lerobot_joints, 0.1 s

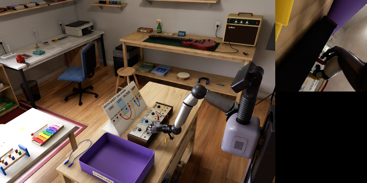R joints 124 -9 21 105 18 65 -93, 606 -18 73, 81 -52 -29, 56 82 11, 13, tips 14 21 90, 14 58 92, 5 37 61, -8 34 55. Torso joints 700. Base. Camera 143 1022 1068, 40 -76 -52, -90 -44 -4
{"j1.pos": 124.4, "j2.pos": -9.0, "j3.pos": 21.2, "j4.pos": 105.0, "j5.pos": 18.1, "j6.pos": 64.8, "j7.pos": -93.0, "grip.pos": 17, "thumb_x.pos": 13.9, "thumb_y.pos": 21.1, "thumb_z.pos": 90.3, "index_x.pos": 14.1, "index_y.pos": 57.7, "index_z.pos": 91.9, "middle_x.pos": 5.4, "middle_y.pos": 36.6, "middle_z.pos": 60.6, "ring_x.pos": -8.1, "ring_y.pos": 33.7, "ring_z.pos": 54.6, "t1.pos": 700.0, "forward.pos": 0.0, "left.pos": 0.0, "turn_left.pos": 0.0}

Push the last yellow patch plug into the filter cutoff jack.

{"j1.pos": 124.6, "j2.pos": -9.2, "j3.pos": 21.4, "j4.pos": 105.4, "j5.pos": 18.4, "j6.pos": 65.1, "j7.pos": -93.1, "grip.pos": 17, "thumb_x.pos": 14.0, "thumb_y.pos": 21.1, "thumb_z.pos": 90.4, "index_x.pos": 13.9, "index_y.pos": 57.6, "index_z.pos": 91.9, "middle_x.pos": 5.4, "middle_y.pos": 36.6, "middle_z.pos": 62.0, "ring_x.pos": -8.1, "ring_y.pos": 33.8, "ring_z.pos": 54.9, "t1.pos": 700.0, "forward.pos": 0.0, "left.pos": 0.0, "turn_left.pos": 0.0}
